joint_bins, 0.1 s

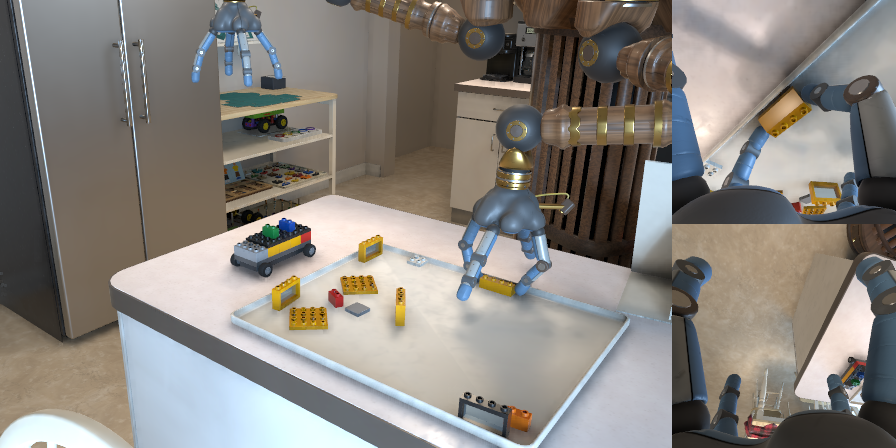R joints 50 106 -84 82 105 -98 -56, 751 -349 1233, 0 0 -100, 0 100 0, 195, tips 0 -110 179, 109 0 179, 0 109 179, -109 0 179. L joints 90 86 -104 134 74 -82 -14, 453 432 939, 5 3 -100, -50 87 0, 64, tips 0 41 179, 143 0 160, 0 -42 179, -146 0 157. Torso joints 347. Base. Camera 1128 1309 1439, -35 -87 -35, -93 37 1

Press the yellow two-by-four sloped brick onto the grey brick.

128 128 128 128 128 128 128 255 128 128 128 128 128 128 128 128 128 128 128 128 128 128 128 128 128 128 128 77 128 129 128 126 128 130 128 127 127 131 128 130 128 128 128 128
